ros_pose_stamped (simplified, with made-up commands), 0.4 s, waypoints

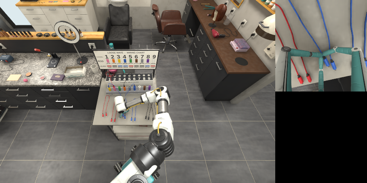R 481 -245 859, 0 0 -100, -100 -3 0, 1, tips 0 -1 167, 9 6 167, -8 4 166. Base. Head -42 57. Camera 27 -55 2044, 40 -35 -85, -66 -75 0
pose: {position: {x: 0.4810, y: -0.2452, z: 0.8587}, orientation: {x: -0.718, y: 0.696, z: 0.000, w: 0.001}}
gripper: {position: 0.0013}
thumb: {thumb_x: 0.0000, thumb_y: -0.0010, thumb_z: 0.1666}
index: {index_x: 0.0087, index_y: 0.0062, index_z: 0.1671}
middle: {middle_x: -0.0084, middle_y: 0.0045, middle_z: 0.1662}
base: {forward: 0.0000, left: 0.0000, turn_left: 0.000}
head: {pan: -0.725, tilt: 1.003}

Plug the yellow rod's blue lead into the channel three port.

pose: {position: {x: 0.4810, y: -0.2456, z: 0.8681}, orientation: {x: -0.718, y: 0.696, z: 0.000, w: 0.001}}
gripper: {position: 0.0000}
thumb: {thumb_x: 0.0000, thumb_y: 0.0093, thumb_z: 0.1603}
index: {index_x: -0.0049, index_y: -0.0031, index_z: 0.1589}
middle: {middle_x: 0.0034, middle_y: -0.0021, middle_z: 0.1596}
base: {forward: 0.0000, left: -0.0001, turn_left: 0.000}
head: {pan: -0.723, tilt: 1.003}
